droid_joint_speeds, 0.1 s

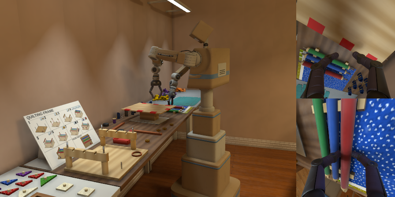R joints 82 17 -126 73 -30 17 -123, 418 -108 41, -5 42 -91, 11 -90 -42, 21, tips 0 -18 144, 0 20 146. L joints 103 5 -116 82 -69 15 25, 419 128 179, -1 3 -100, 78 62 1, 36, tips 0 26 146, 0 -26 146. Torso joints 587. Base. Camera -734 1882 548, 57 -80 -18, -82 -57 -3

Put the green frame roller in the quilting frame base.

[0.52, 0.46, -0.06, 1.02, -0.39, -0.46, 0.21, 0.95, 0.000, 0.000, 0.000, 0.000, 0.000, 0.000, -0.06, 0.02, -0.08, 0.32, 0.35, -0.37, -0.65, 0.77, 0.000, -0.016, -0.001, 0.000, 0.021, -0.001, 0.000, 0.000, 0.000, 0.00]
